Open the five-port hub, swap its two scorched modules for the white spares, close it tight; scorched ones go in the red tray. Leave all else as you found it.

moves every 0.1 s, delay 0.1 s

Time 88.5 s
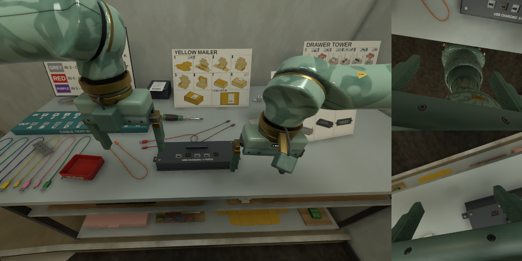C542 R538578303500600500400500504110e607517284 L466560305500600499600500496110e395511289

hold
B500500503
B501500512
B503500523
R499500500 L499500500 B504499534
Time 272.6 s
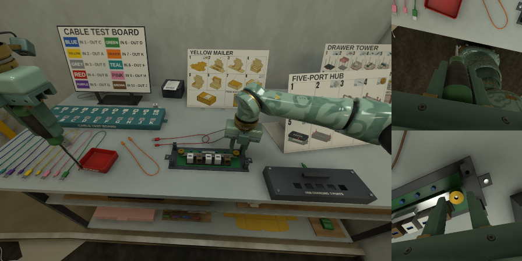C542 R537604339499600500595501468031e595541296 L423551307500600500600500494029e371513260

R500499499501554500500
R500500499500555500500
R500500500500555500500
R500500500500554500500
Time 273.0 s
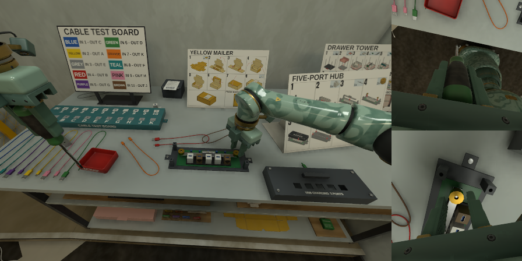C542 R537604339500600500538500408031e595546295 L423551307500600500600500494029e371513260

R500500499500555500500
R500501499501551500500
R500506499501531500500
R500510499500511500500
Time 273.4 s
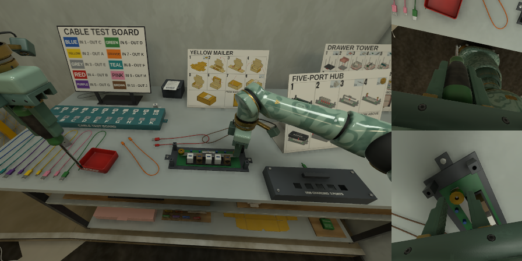C542 R537604339500600500459500409031e595551294 L423551307500600500600500494029e371513260

R500509500
R500506500500499500469
hold
hold
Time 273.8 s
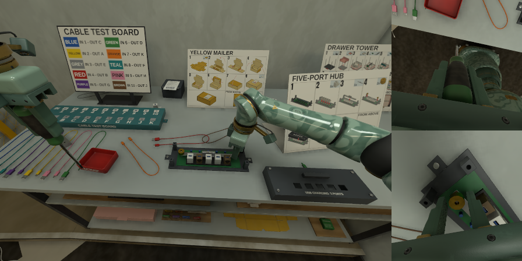C542 R537608339500600500450500413021e594553294 L423551307500600500600500494029e371513260

hold
R500500499500496500500
R500500499500477500500
R500500499500456500500
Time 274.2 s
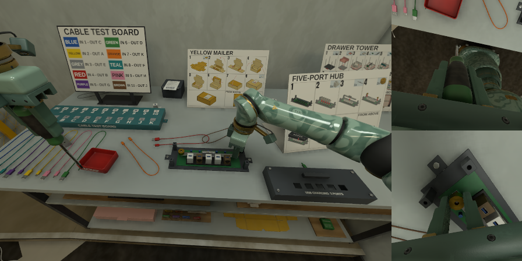C542 R537608339500600500453500412021e594553294 L423551307500600500600500494029e371513260

R500500499500446500500
R500500499500445500500
R500500499500445500500
R500500499500445499500
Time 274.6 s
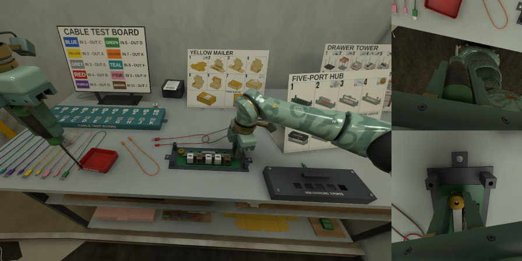C542 R537608339499600501526501403021e595549295 L423551307500600500600500494029e371513260

R500500499500445499500
R500500499499445500500
R500500499499446499500
R500500499500445499500
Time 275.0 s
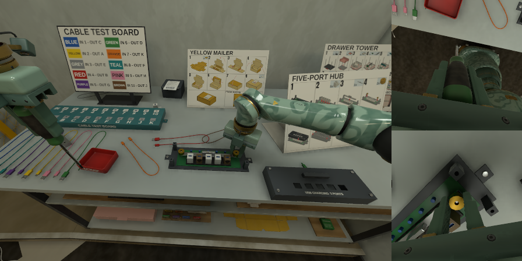C542 R537608339499600500589501455021e595544295 L423551307500600500600500494029e371513260

R500500499500445500500
R500500499500445500500
R500500499500445499500
R500500499500445499500
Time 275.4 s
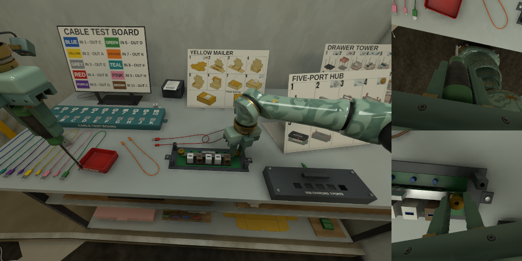C542 R537608339499600500593501537021e594539296 L423551307500600500600500494029e371513260

R501500499500445499500
R501500499500445499500
R501500499500445499500
R500500500500445499500
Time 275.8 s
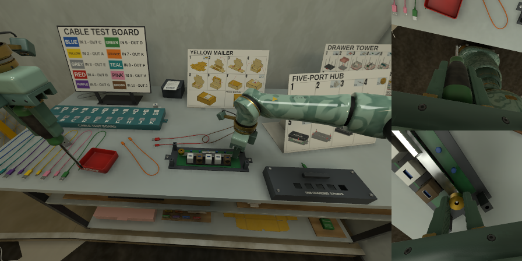C542 R537608339499600500534500594021e593535296 L424551307500600500600500494029e371513260

R500500500500445499500
R500500500500445499500
R500500500500446499500
R500500500500445500500
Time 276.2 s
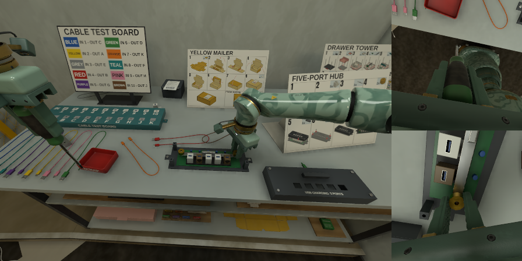C542 R537608339499600500452500588021e592532297 L423551307500600500600500494029e371513260

R500500500500445500500
R500500500500445499500
R500499500500445499500
R500499500500449500500
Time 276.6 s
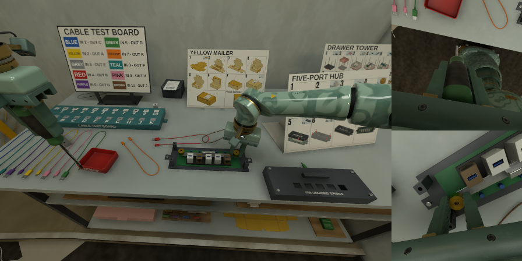C542 R537608339499600500402499522021e591530297 L423551307500600500600500494029e371513260

R500499500500468500500
hold
hold
hold
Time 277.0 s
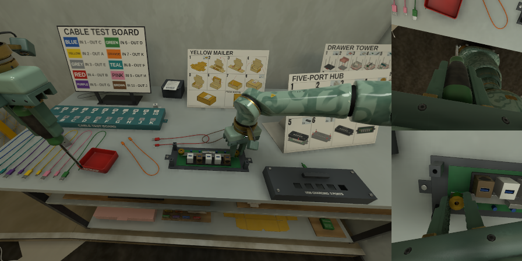C542 R537608339499600500404499473021e591528297 L423551307500600500600500494029e371513260

R500500500500500499510
R500500500500500499506
hold
hold
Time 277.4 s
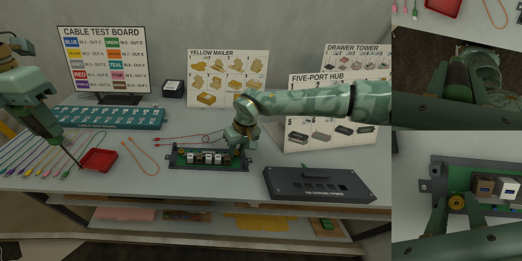C542 R537608339500600500404500473027e590528297 L423551307500600500600500494029e371513260

R500495499
R500489499
R500488499500513501504
R500493499500535501500
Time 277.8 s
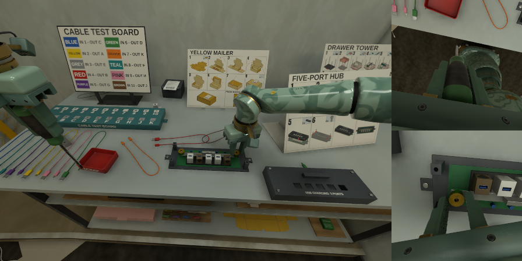C542 R537605339500600500403500476027e590527297 L423551307500600500600500494029e371513260

R501497500500550500500
R501499500500555500500
R500500499500556500500
R500500499500556500500e503509500
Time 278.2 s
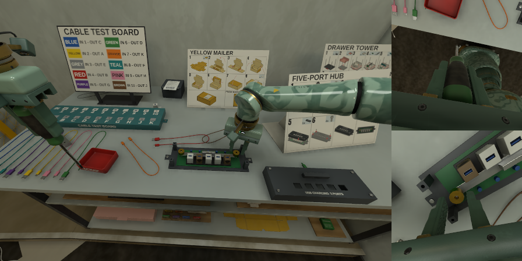C542 R537604339499600500413500550031e592528296 L423551307500600500600500494029e371513260

R500499500501555500500
R501500500501555500500
R500500499500555500500
R500500499500555500500
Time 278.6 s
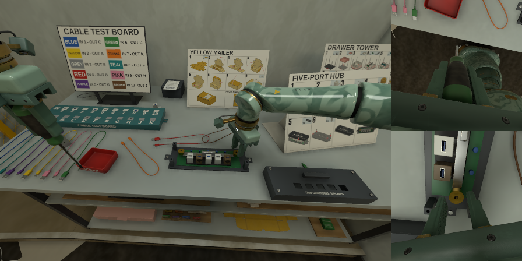C542 R537604339500600500481500598031e593531296 L423550307500600500600500494029e371513259

R500500499500556500500
R500499500501556500500
R500500500501555500500
R500500499500556500500
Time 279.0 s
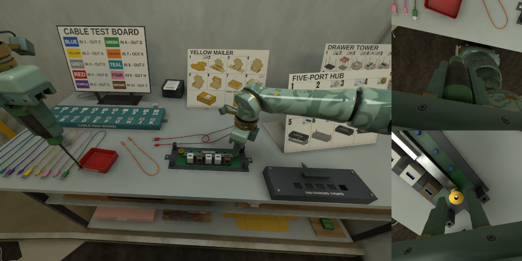C542 R537604339500600500561500579031e593534296 L423550307500600500600500494029e371513259

R500499499500556500500
R500500499501555500500
R500500500501555500500
R500500500500555500500
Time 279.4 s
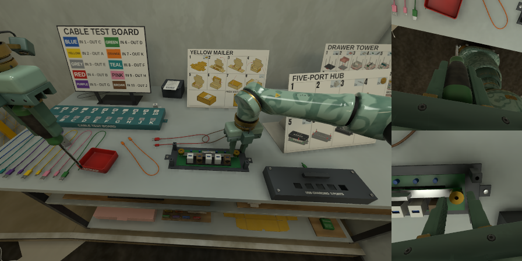C542 R537604339500600500600500505031e594537296 L423550307500600500600500494029e371513259

R500499499500556500500
R500499499500555500500
R500499499501555500500
R500500499501556500500
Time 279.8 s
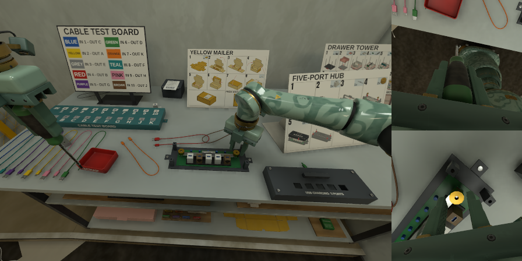C542 R537604339500600500570500428031e595541296 L423550307500600500600500494029e371513259

R500503500500543500500
R500508500500520500500
R500510499
R500507499
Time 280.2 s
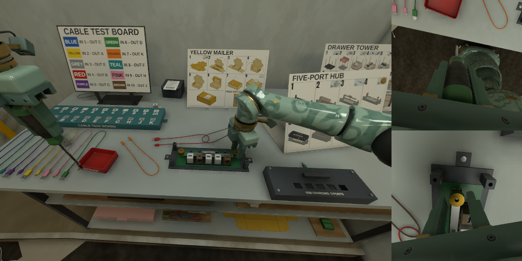C542 R537606339500600500526500404031e595546295 L423550307500600500600500494029e371513259

R500503500500500500469
R500501500
hold
hold
R500500499500487500500
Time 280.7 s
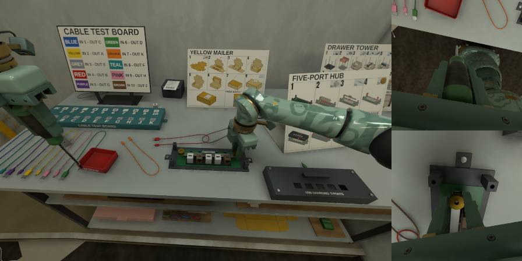C542 R537608339500600500526500403021e595547295 L423550307500600500600500494029e371513260

R500500499500464500500
R500500499500449500500
R500500499500445500500
R500500499499444500500
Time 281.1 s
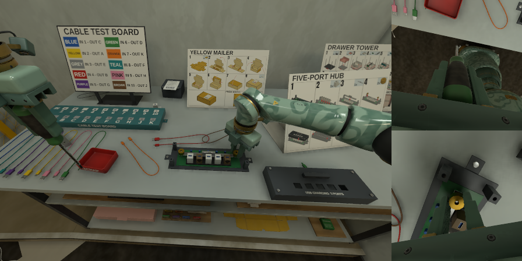C542 R537608339500600501567501426021e595544295 L423550307500600500600500494029e371513260

R500500499499445500500
R500500499500445500500
R500500499500444499500
R500500499500444499500
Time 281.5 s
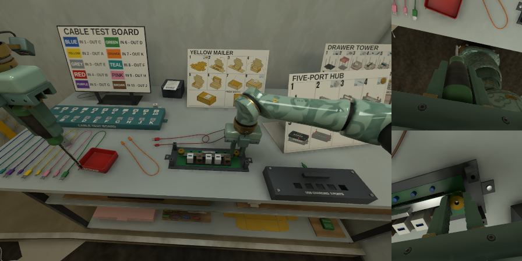C542 R537608339499600500600501502021e594540296 L423550307500600500600500494029e371513260

R501500499500444500500
R501500499500445499500
R501500499500444499500
R500500499500444499500
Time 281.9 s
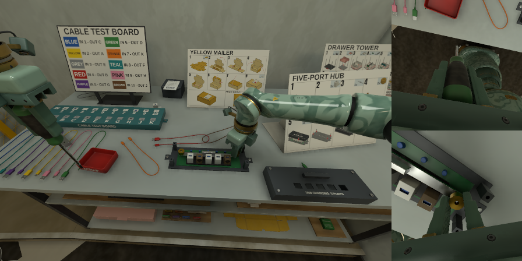C542 R537607339499600500564500577021e594536296 L424550307500600500600500494029e371513259

R500500500500445499500
R500500500500444499500
R501500500500444499500
R501500500500445499500
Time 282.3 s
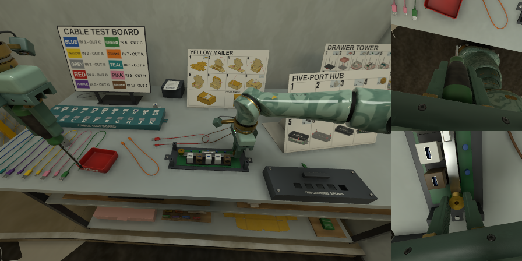C542 R537607339499600500484499599021e592532297 L423550307500600500600500494029e371513260

R500500499500444499500
R500500499499444500500
R500500500499445500500
R500500500500444500500
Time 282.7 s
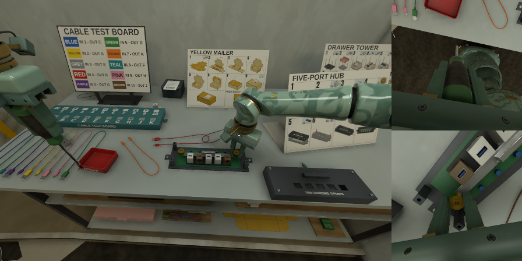C542 R537607339500600500415500553021e591530297 L423550307500600500600500494029e371513260

R500500499500444500500
R500498499500458500500
R500496500500480500500
R500495500
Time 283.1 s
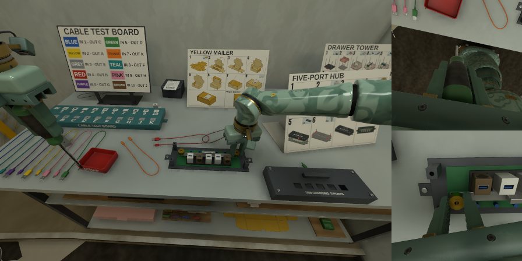C542 R537607339499600500402499478021e591528297 L423550307500600500600500494029e371513259

hold
hold
hold
R500482500
